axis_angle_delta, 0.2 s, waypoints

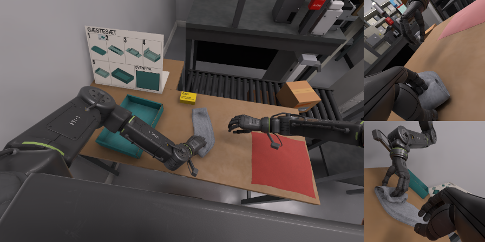R 455 -169 882, 6 46 -89, 13 88 47, 12, tips 12 27 104, 18 51 105, 3 51 105, -11 52 102, -23 54 91. L 373 -32 819, 16 -11 -98, -80 56 -20, 39, tips 12 -14 104, 18 -65 105, 3 -65 105, -11 -65 102, -23 -67 92. Base. Head 8 59. Camera 121 8 1473, 51 8 -86, 14 -99 0

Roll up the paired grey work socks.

right position: 0.0 0.0 0.0; gripper: 1.2; thumb: 0.0 0.0 0.1; index: 0.0 0.0 0.0; middle: 0.0 0.0 0.0; ring: 0.0 0.0 0.0; little: 0.0 0.0 0.0
left position: 0.4 -0.2 0.0; rotation: -0.60 -0.80 0.00 2.8; gripper: 3.1; thumb: 0.0 -0.4 0.0; index: 0.0 0.4 0.0; middle: 0.0 0.3 0.1; ring: 0.0 0.4 0.0; little: 0.0 0.3 0.0
base: 0.0 0.0 0.0
